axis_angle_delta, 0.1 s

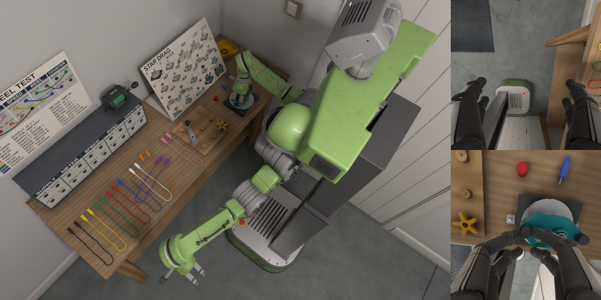R 445 -163 82, 0 1 -100, 17 -99 -1, 15, tips 18 -15 147, 18 16 147, -18 15 146, -18 -14 146. L 150 567 152, 1 -1 -100, 100 0 1, 126, tips 18 74 147, 18 -74 147, -18 -74 147, -18 74 147. Base. Camera -26 639 1309, 26 -39 -88, -79 -62 4

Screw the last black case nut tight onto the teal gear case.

right position: 0.0 0.1 0.0; rotation: -0.02 0.03 -1.00 1.4; gripper: 0.1; thumb: 0.0 0.4 -0.2; index: 0.0 -0.7 -0.3; middle: 0.0 -0.5 -0.2; ring: 0.0 0.5 -0.2
left position: 0.0 0.0 0.0
base: 0.0 0.0 0.0
